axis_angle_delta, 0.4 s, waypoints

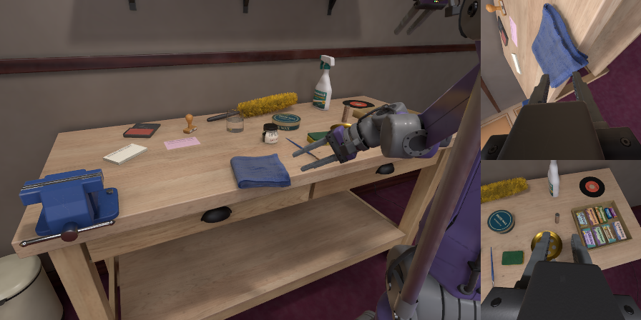R 412 -426 1282, 62 -33 -71, -47 -88 0, 32. L 341 49 965, 70 38 -61, -54 -29 -79, 35. Camera -99 538 1307, 74 -48 -47, -54 -84 1

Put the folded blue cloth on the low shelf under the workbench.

right position: 0.0 0.0 0.0
left position: 0.6 0.3 -6.0; rotation: 0.44 -0.87 -0.22 7.6; gripper: 7.4
